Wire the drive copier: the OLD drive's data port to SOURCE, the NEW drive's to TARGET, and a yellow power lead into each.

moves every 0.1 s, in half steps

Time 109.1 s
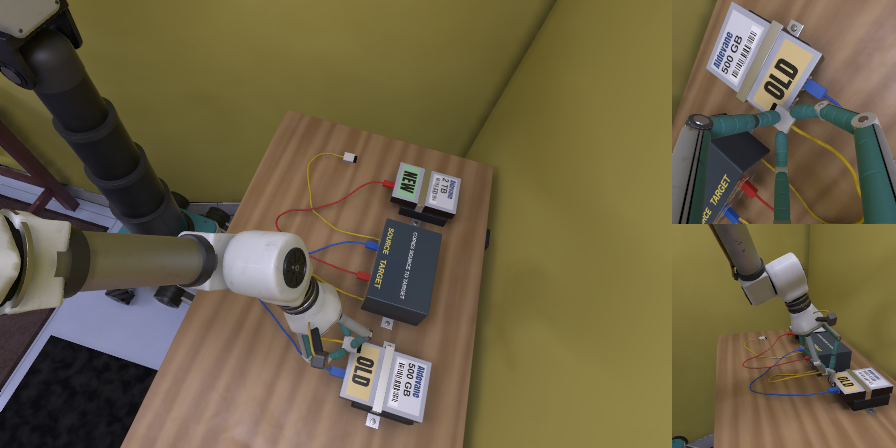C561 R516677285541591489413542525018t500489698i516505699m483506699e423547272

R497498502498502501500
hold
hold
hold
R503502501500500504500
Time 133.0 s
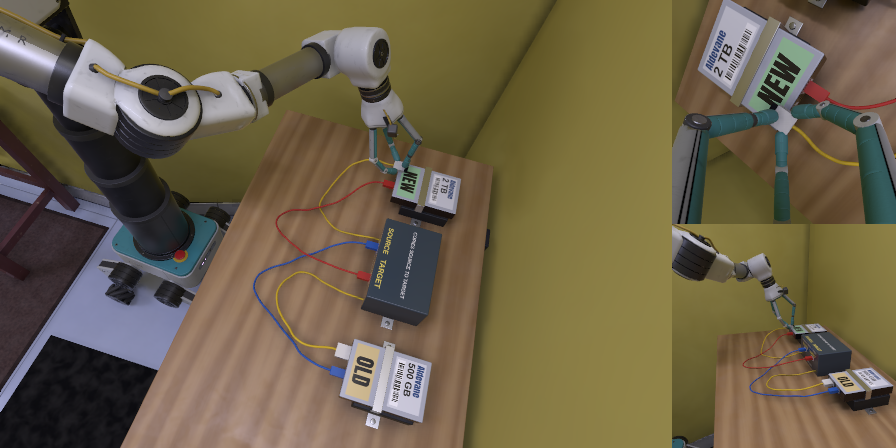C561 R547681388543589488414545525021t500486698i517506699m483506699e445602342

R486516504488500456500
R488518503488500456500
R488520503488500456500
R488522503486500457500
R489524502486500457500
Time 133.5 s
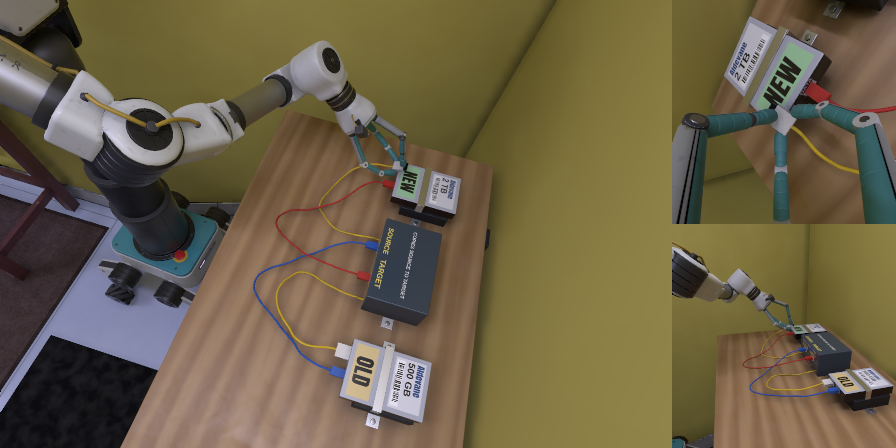C561 R546682388569570480433571519021t500485698i517506699m483505699e438612337

R490524503488500460500
R492520502493500472500
R497516502
hold
hold
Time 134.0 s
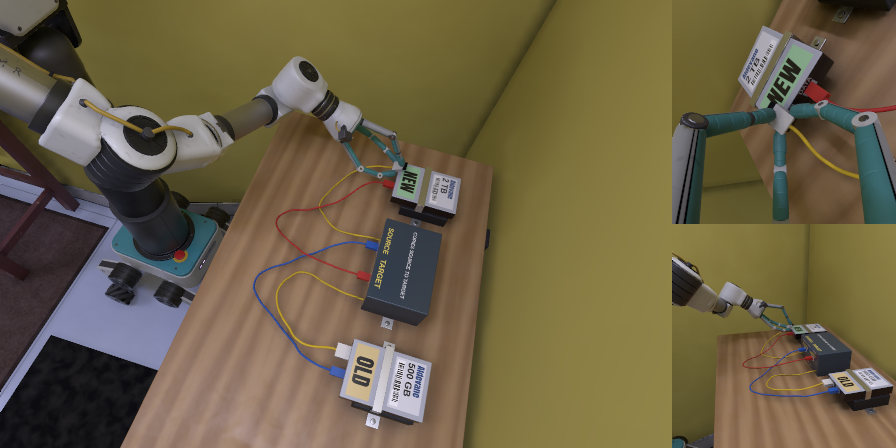C561 R546683388579557478445582516022t500483698i517505699m483504699e434616338

hold
R498514501
R498516501t500501500i496503499m504503499
R498516501t500497501i500505500m500505500
R498514501t500496501i502506501m498507501
Rm496504501
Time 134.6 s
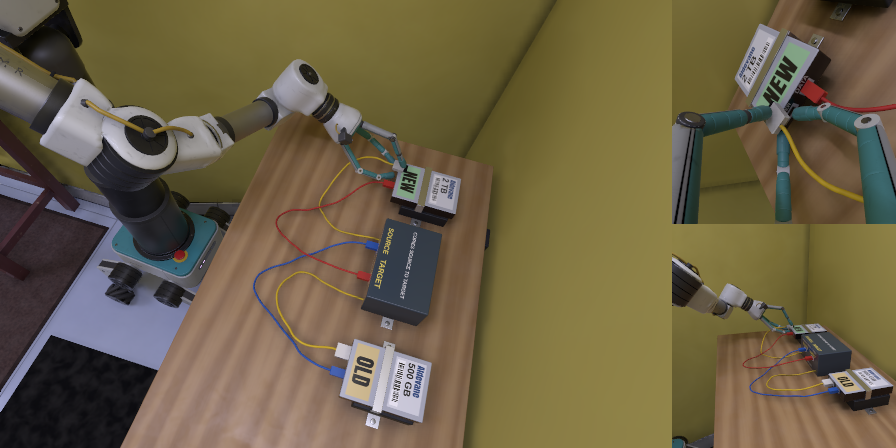C561 R546685388579557478445582516027t500477700i516509699m483509699e433617338

Ri503502500
hold
hold
R498502501500500500500
Rt500503499
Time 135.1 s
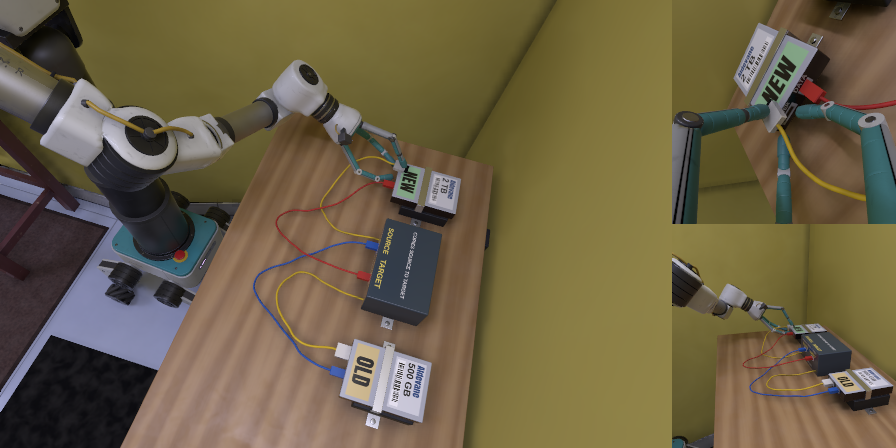C561 R546685388579557478445582516033t500475700i519511699m481511700e433617338

Rt500504499
Ri501500501
Rt500502500i498499501m503498500
R498500501t500501500i496498500m505497500
Ri495497500
R498498501i495497500m505497500
Ri495497500m505497500
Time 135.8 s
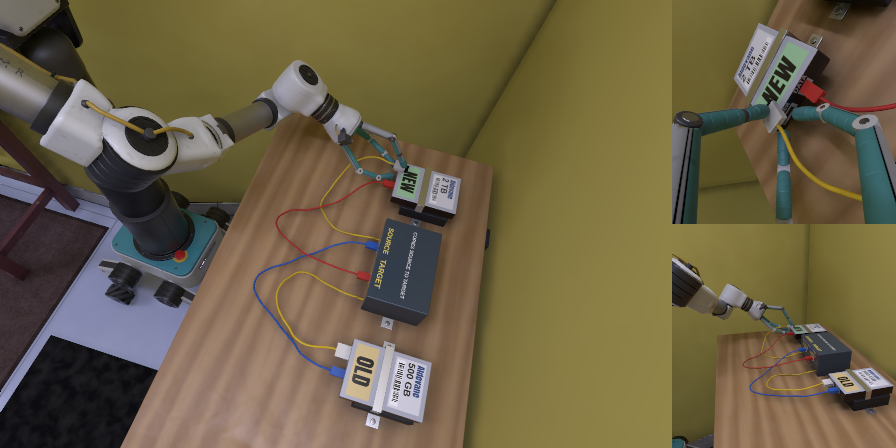C561 R546685388579557478445582516026t500475700i515509700m486508700e433617338

R501498502i495497500m505497500
R501498502i495497500m505497500
R501496502i495497500m505497500
Ri495497500m505497500
Ri495497500m505497500
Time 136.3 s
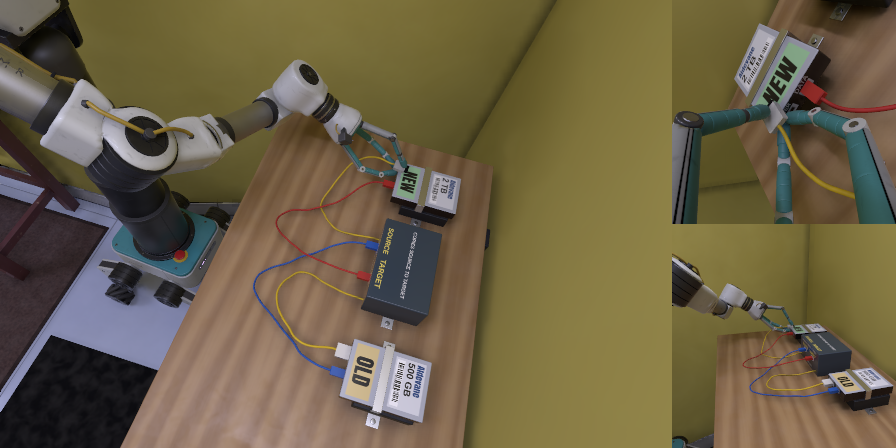C561 R546685388579557478445582516013t500476700i506504700m494504700e433617338

R501496502t500505499i495497498m506497498
Rt500509497i492495495m509495495
R498496501t500509497i491495495m510494495
R490494503
R481492507499500498500t500506499i491495497e498498489
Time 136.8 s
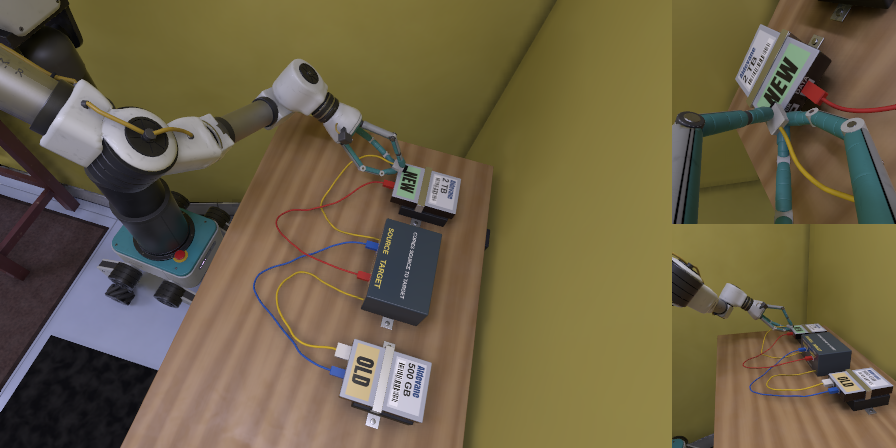C561 R546684388579557478445582516006t500481698i505501699m496501699e433617337

R473494509498500492500
R471496510496500486500i491497497
R473498509493500481500
R477500511493500476500t500505498i490496496m510496496
R482504508492500475500t500506499i489495496m511495496
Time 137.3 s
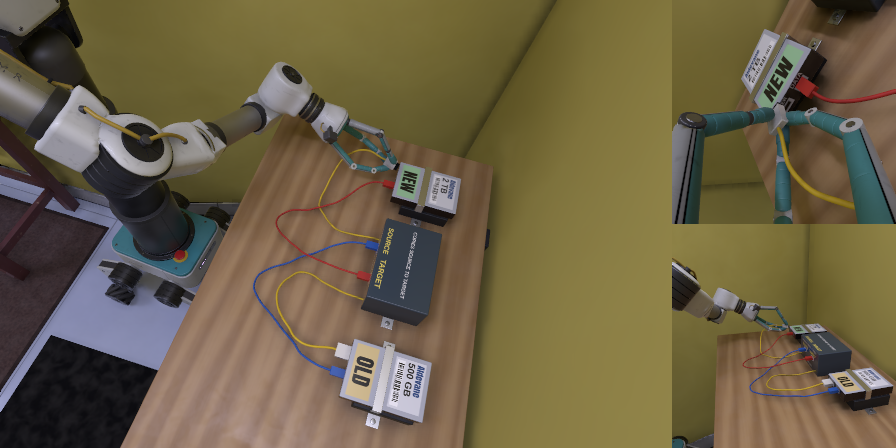C561 R541683389584549476453587514005t500482698i504501699m496501699e431619337

R484510505492500475500t500507498i488495495m513494495
R486520499492500475500t500508498i486494494m514493494
R488526495493500476500t500510497i485493493m516492493
R491526496494500478500t500511497i483492493m517492493
R492522498494498482500i482491492m518491492
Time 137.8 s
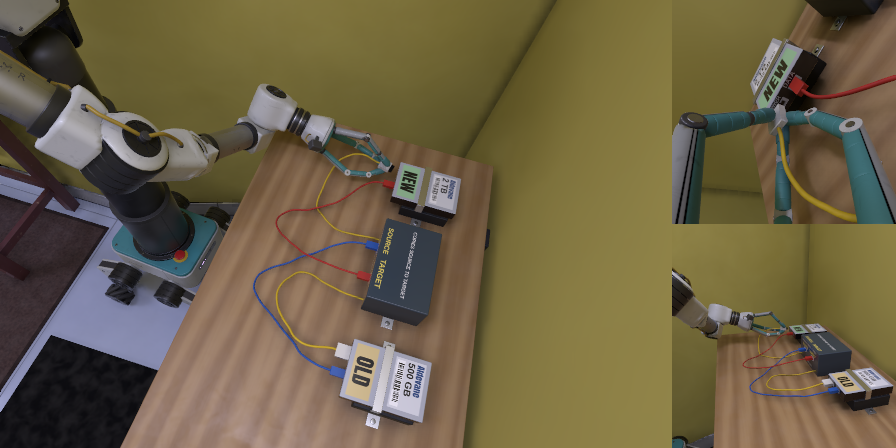C561 R539686389591531474470595509004t500483698i504501699m496501699e427623341

Rt500512496i481491491m520490491
Rt500514495i479490490m521489490
Rt500515495i478489489m522489489
Rt500516495i477488489m523488488
Rt500516494i475488487m525487487
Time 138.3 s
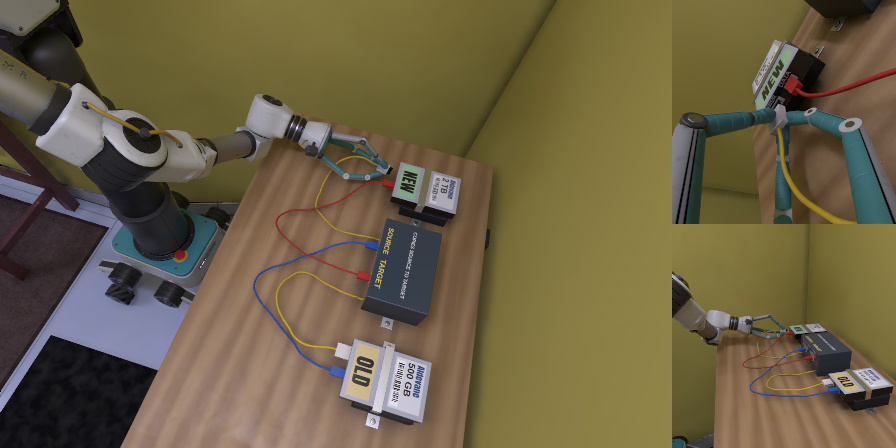C561 R538688388593527474474596507003t500484698i504500699m497500699e426624343

Rt500517494i474487487m526487487
R500500500500496500500t500518494i473486486m527486486
R502500499500492500500t500519493i472485485m528485484
R502500496500486500500t500520493i470485484m530484484
R503500494501482502500t500521492i469484483m531484483
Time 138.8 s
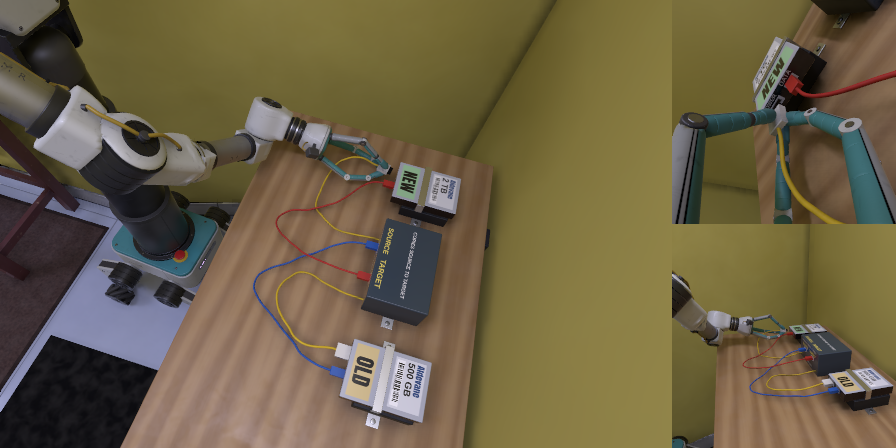C561 R539688388593527477474596507003t500484698i504500699m497500699e427624340

R503500494501480502500t500522492i468483482m532483482
R503500494503480501500t500523491i467483481m533482481
R504502495503482501500t500524491i466482480m534482480
R504502495501484502500t500525490i465481479m535481478
R505500497500488500500t500526489i464481478m536480477
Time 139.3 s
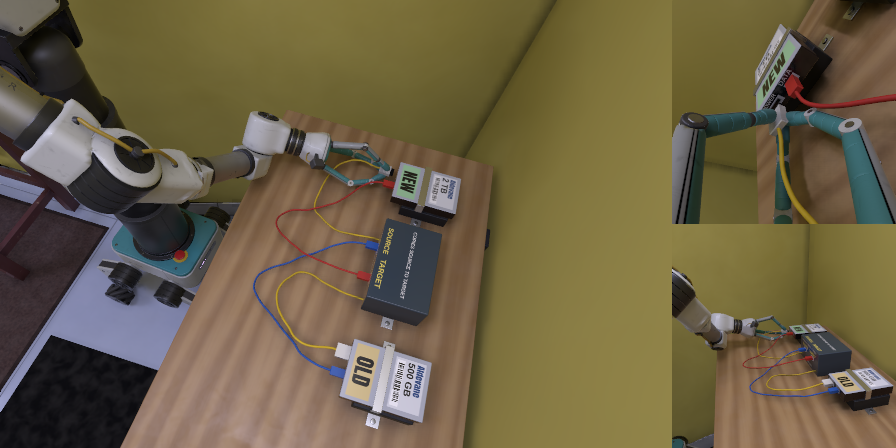C561 R540689388595528491472596504002t500485697i504500699m497500699e428621331

R505498497500492500500t500527489i462480477m538480476
R508498498t500528489i461479476m539479476
R511498498t500528488i460479475m540478474
R513498499t500529487i459478473m541478473
R513498499t500530487i458477473m542477472
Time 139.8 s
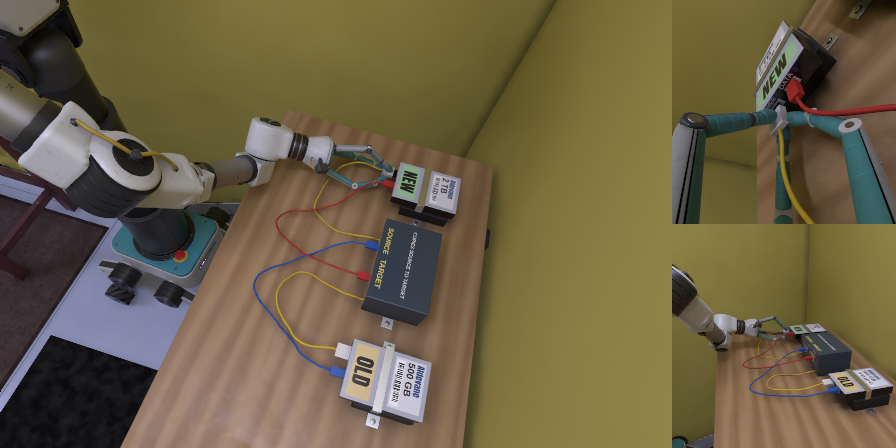C561 R542689387596528494472596503001t500485697i504501698m497501699e428620330

R512498500t500531487i457477472m543476471
Rt500531486i456476470m544475469
Rt500532486i455475469m545475469
Rm545474468
Rt500532486m545474468
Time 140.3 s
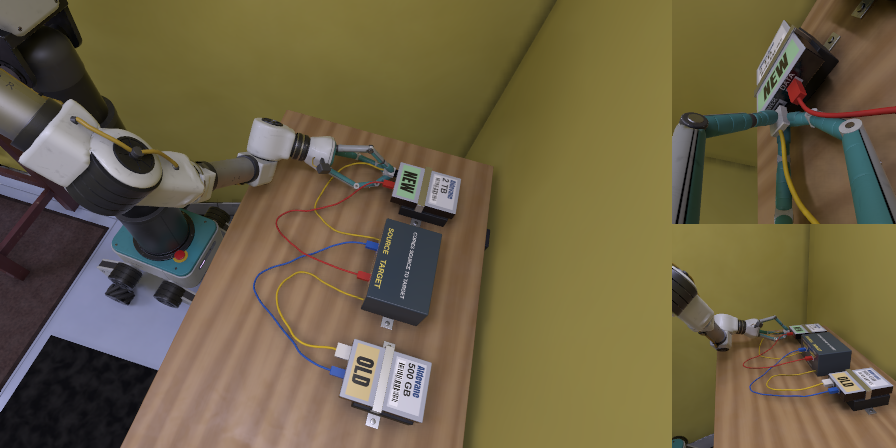C561 R543689387596528494472596503001t500486696i503501698m497501699e429620330

hold
hold
R506494499500494500500
R507494500500488500500
R507494500
hold
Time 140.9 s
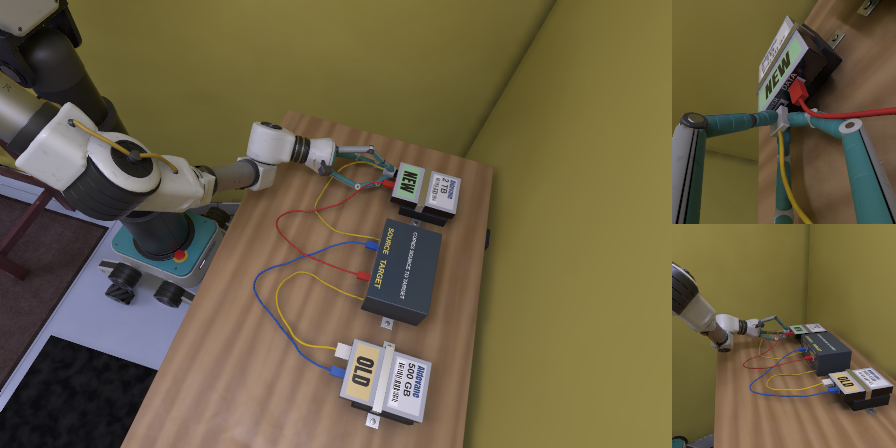C561 R543689387596528499472596502001t500487696i503502698m497501699e429619328

R505494497494498501500
R505494493489498502500
R504494491
R506494494496500500500
R508494498500502500500
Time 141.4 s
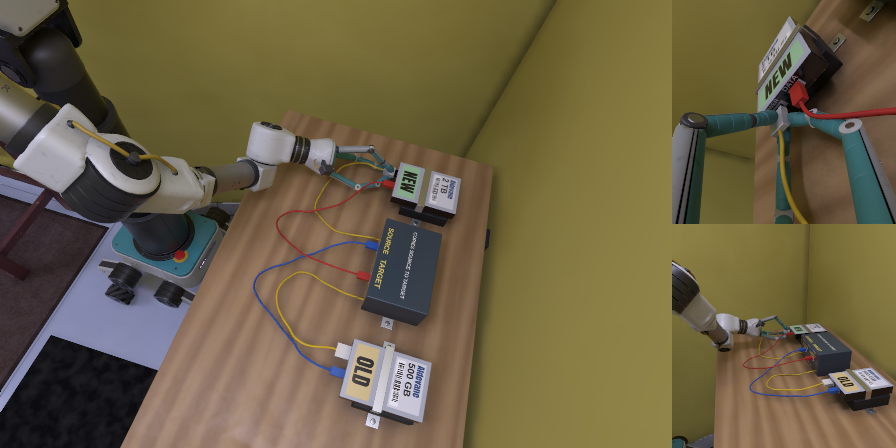C561 R543689387596530499470596498001t500487696i503502698m497501699e429618326

R511494503503502498500
R513494502
R513492499
R513492495
R517490493
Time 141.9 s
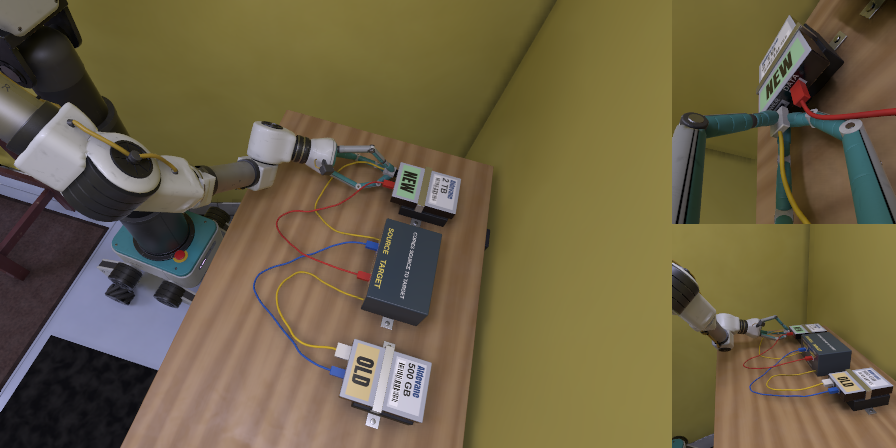C561 R543689387596529499471596500000t500487696i503502698m497502699e429618327

R518490492e511488498
R520488491
hold
R520490491
hold
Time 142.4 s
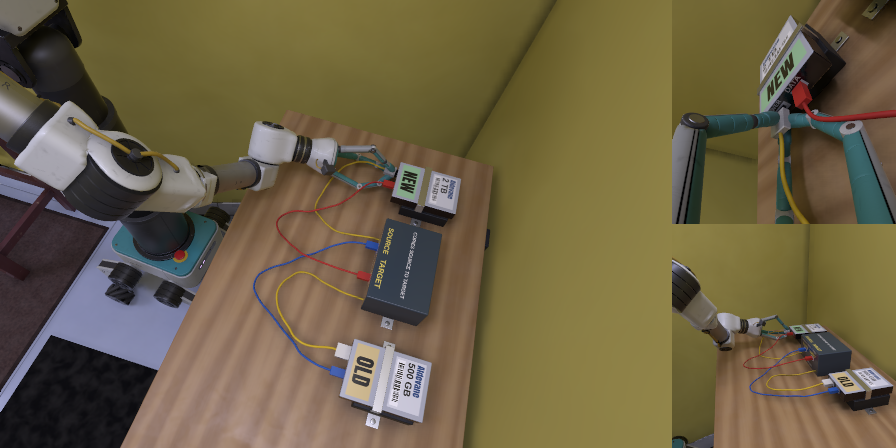C561 R544688387596529500471596500000t500489695i502503698m497503699e430617327

hold
R516492491
R509494492
R503496494
R500498496
hold
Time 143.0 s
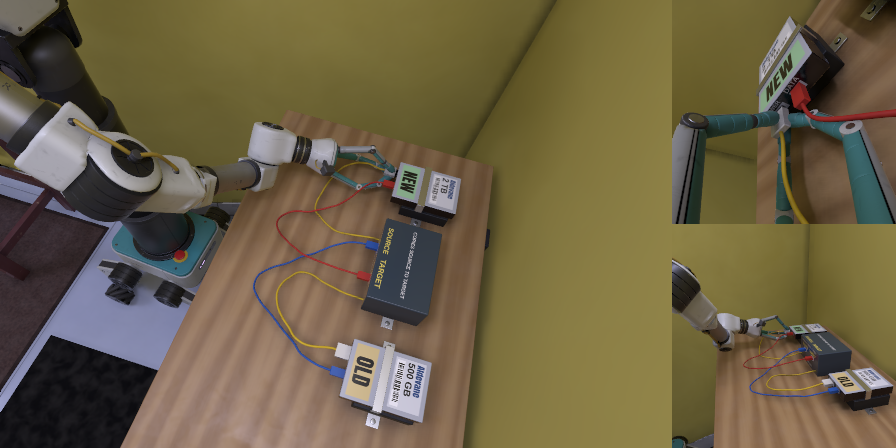C561 R543688386596529499471596500000t500488695i503503699m497502699e430617327

R504496495
R508494493
R512492493
R516490491
R519488489
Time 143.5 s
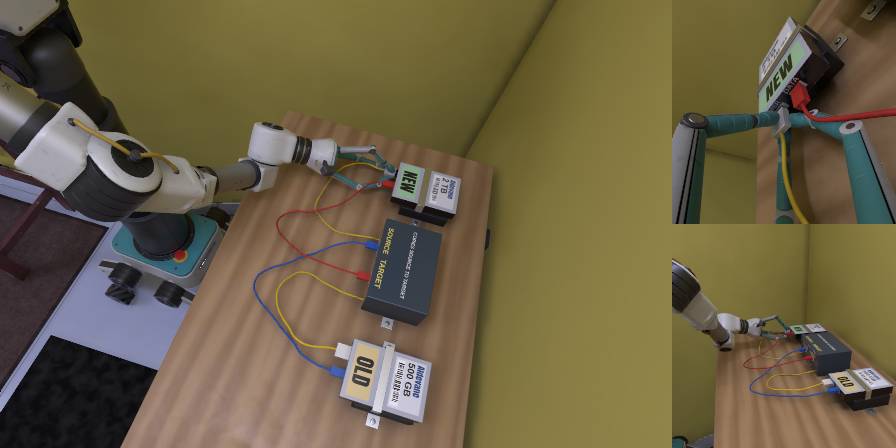C561 R543688386596529500471596500000t500488695i503503699m497503699e430617326

R525486488
R530484485
R536482482
R534484483t500528488
hold
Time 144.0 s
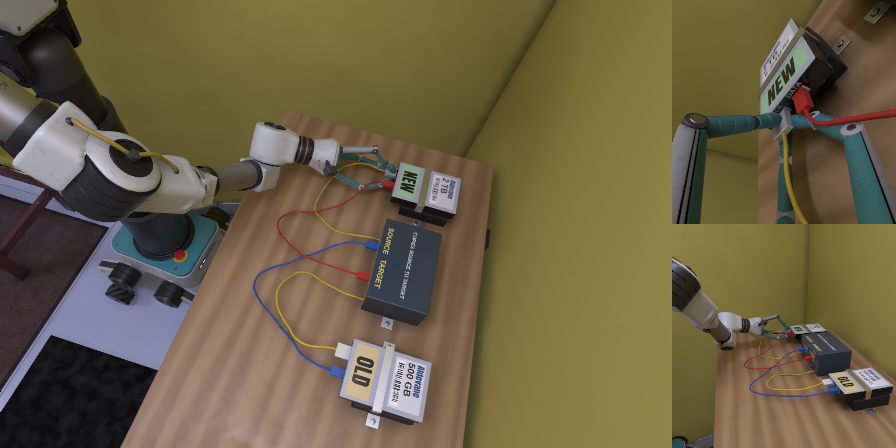C561 R545688386595530500470595499001t500491694i502505698m496505699e431617326

hold
hold
Rm547470467
R519490489
R510494494
R502498499
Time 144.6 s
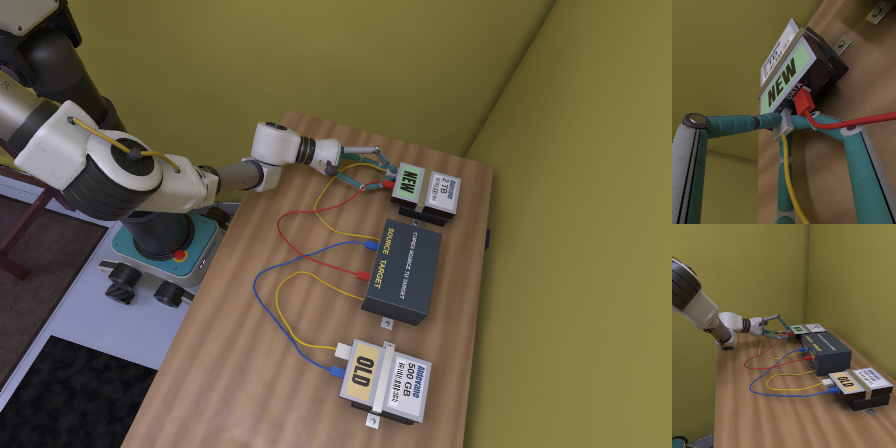C561 R545688386596530500470596499001t500491694i502505699m496505700e431617326

R497502502
R493502504
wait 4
Rm546473467
Rt500521493i468480480m533480479
R498500501t500505500i493494494m508495493
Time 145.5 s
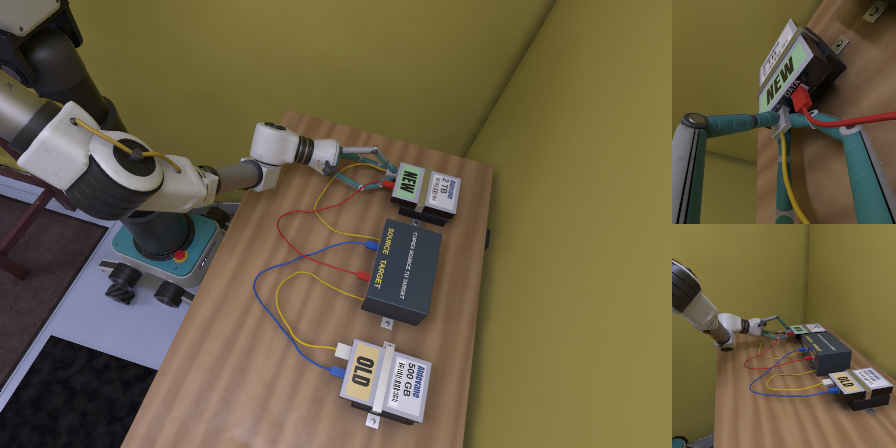C561 R545688386596529499471596500001t500489695i503503699m496503699e430618327

Rt500494504i512505501m489505500
Rt500492504i514506501m487507501
Rt500493503m489506502
Rt500494502
Rt500494502
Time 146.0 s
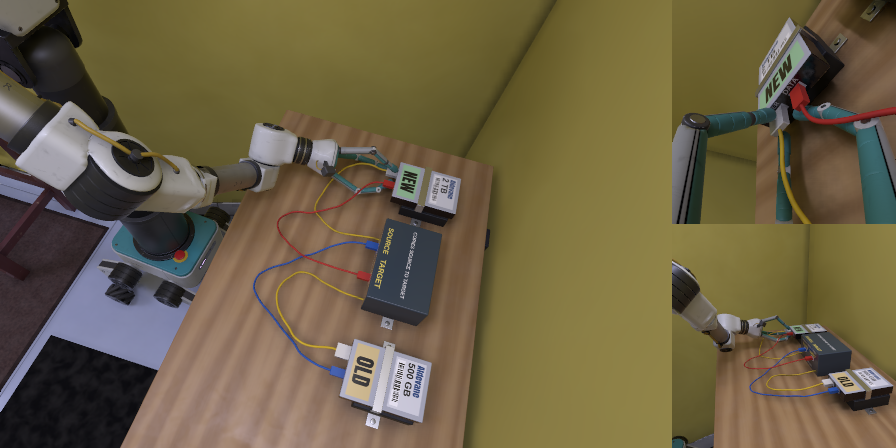C561 R544689386596529499471596500024t500483699i517509700m483510700e430618327

Rt500493502
R503496501
R503498501
Rt500493502
R503496501t500493501
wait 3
R482496506
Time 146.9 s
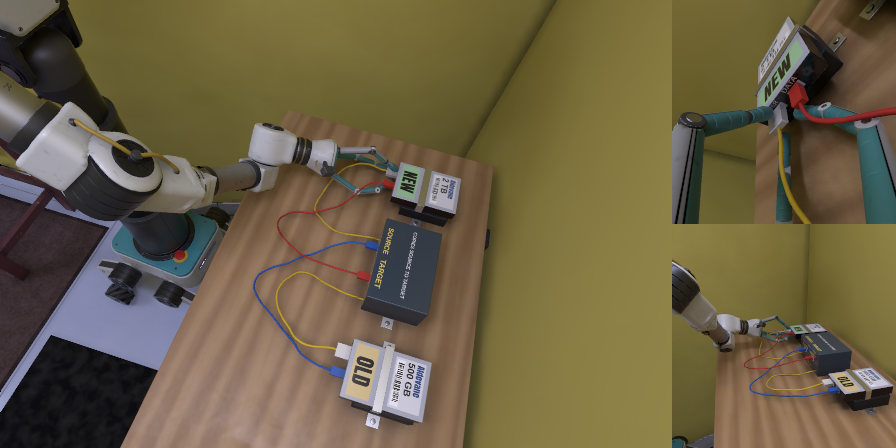C561 R544689386596529499471596500027t500480699i517509700m483510700e430618327

R462494511
R437490518501500502500t500500501e486504471
R424480524501500506500t500504499e485500462
R417454528505500516500t500505499e488488444
R417428528508502525500t500501499i502502500m498501500e492480435
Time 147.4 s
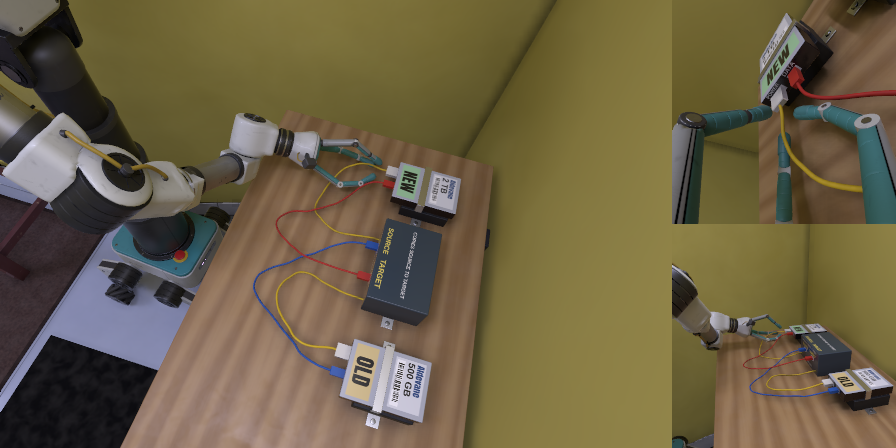C561 R532686390595532499468595501027t500479700i517509700m483510700e427618321

R423410527508508530500t500493500i507504500m493504500e499476447
R431408524505514532500t500488500i511506500m489506500
R446416522502522531500
R461424520500526532500
R472428519500528532500i501501500
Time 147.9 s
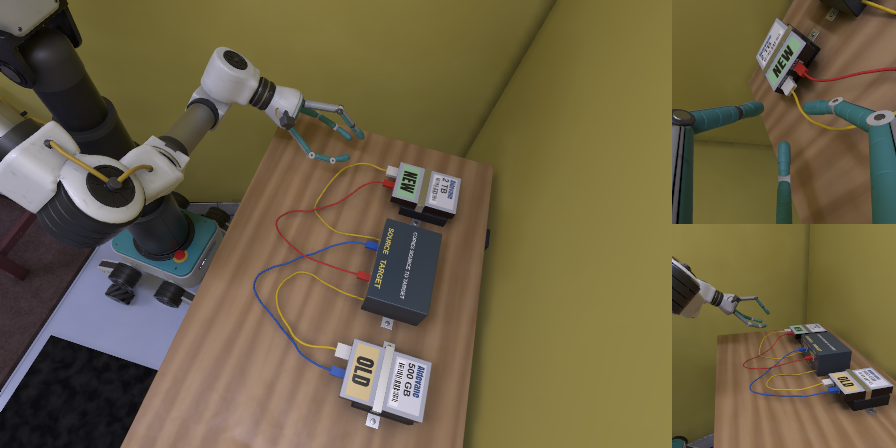C561 R518670393584553491448585510052t500468700i528516700m472516700e428615316

R477430516499528531500
R479436515499522526500
R481446511499516519500
R488464507
hold
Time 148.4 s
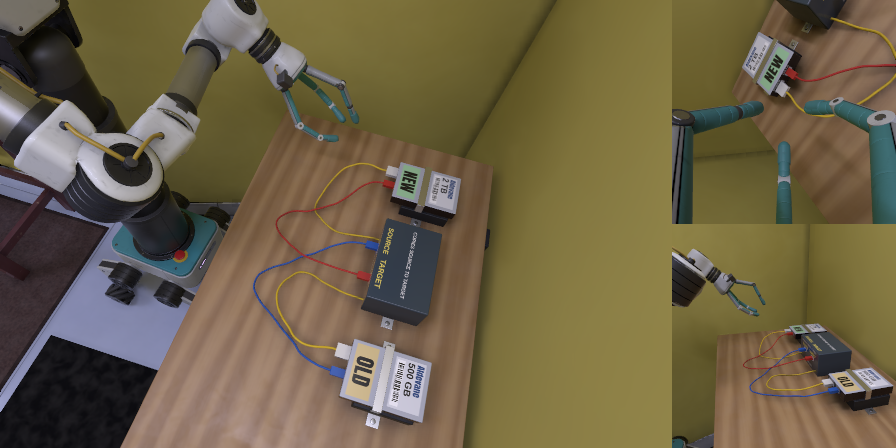C561 R513658395572567480436575518052t500468700i528516700m472516700e433613324

hold
hold
hold
hold
hold
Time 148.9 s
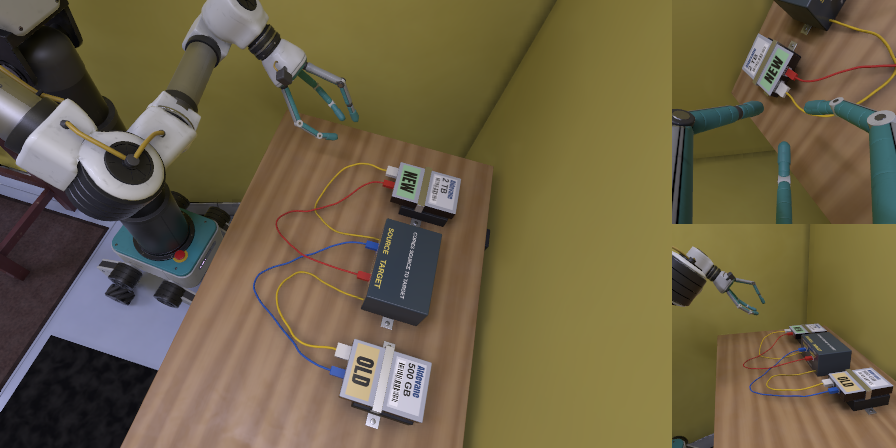C561 R513658395572567480436574518052t500468700i528516700m472516700e433613324

hold
hold
hold
hold
hold
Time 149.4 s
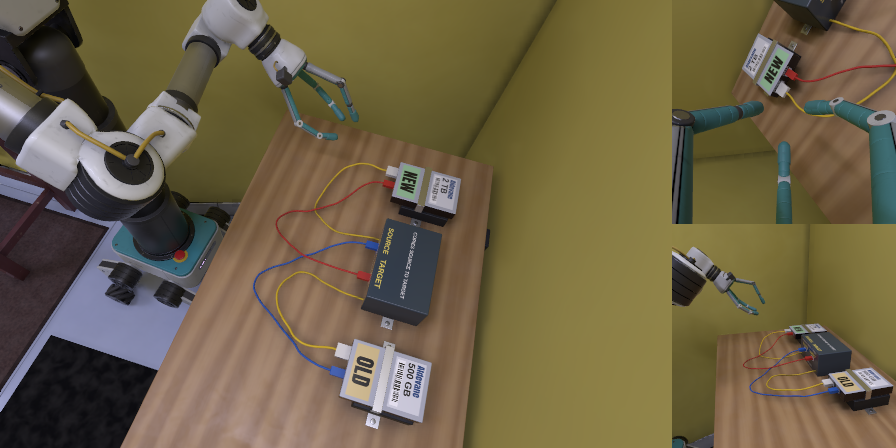C561 R513658395572567480436574518052t500468700i528516700m472516700e433613324

done
